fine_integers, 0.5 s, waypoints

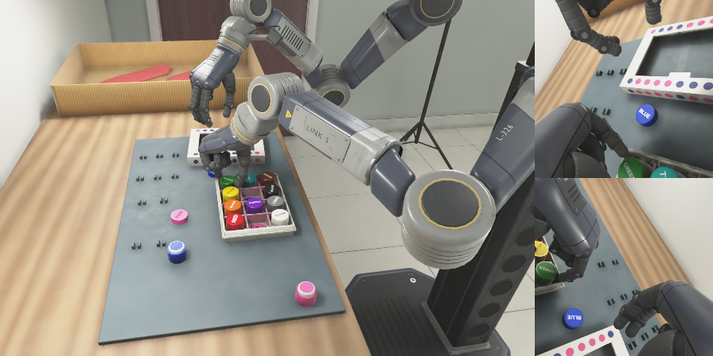R 555 -154 115, 0 0 -100, 82 58 0, 39, tips 15 20 124, 24 74 125, 6 74 125, -10 41 66, -21 39 60. L 544 -15 51, 0 0 -100, -72 70 0, 21, tips 15 -23 124, 15 -72 125, 7 -45 63, -10 -42 56, -22 -42 51. Base. Camera 591 648 513, -15 -80 -57, -99 17 3
55499,-15442,11503,-14430,-27860,-37,3914,1452,1989,12434,2383,7396,12544,601,7409,12523,-971,4069,6622,-2113,3885,5960,54394,-1468,5110,-12194,28945,-13,2073,1480,-2252,12432,1452,-7182,12534,679,-4468,6283,-1037,-4186,5649,-2195,-4189,5123,0,0,0

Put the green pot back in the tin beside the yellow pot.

55497,-15442,11505,-14430,-27861,-34,3883,1470,2024,12434,2362,7332,12542,598,7334,12520,-973,4073,6621,-2088,3880,5965,53250,-951,7022,-12195,28944,-16,2419,1487,-2020,12435,1454,-7345,12535,621,-4370,7302,-1036,-4080,6386,-2099,-3974,5737,-17,-7,0
